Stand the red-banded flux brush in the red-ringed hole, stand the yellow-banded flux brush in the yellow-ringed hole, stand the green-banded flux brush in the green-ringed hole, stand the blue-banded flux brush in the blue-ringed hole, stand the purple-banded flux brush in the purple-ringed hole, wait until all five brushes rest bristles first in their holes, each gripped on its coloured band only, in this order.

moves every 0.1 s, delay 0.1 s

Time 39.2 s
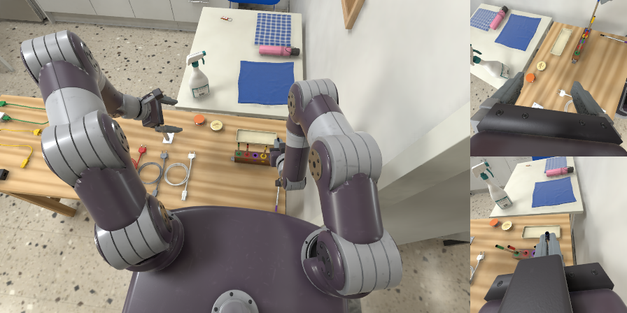C563 R541696363496553585600500505007e541599331 L450675379559573535519530406094e428571329

R500504498
R500505499
R500505499
R501504499
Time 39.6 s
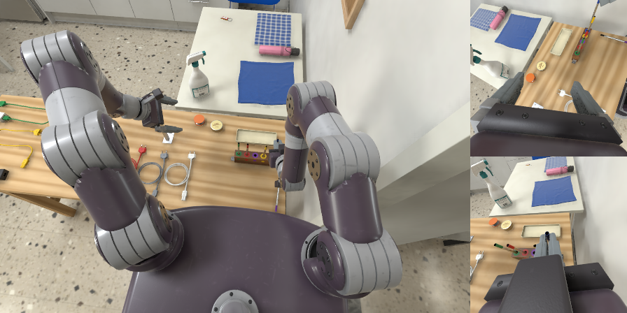C563 R540698363496553585600500505007e540601331 L450675379559573535519530406094e428571329

R501504499
R501503499
hold
R501500498
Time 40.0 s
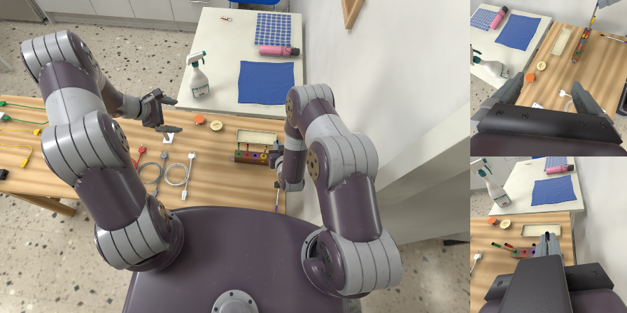C563 R540700363496553585600500505007e540603331 L450675379559573535519530406094e428571329

hold
hold
R500507499
R500515499
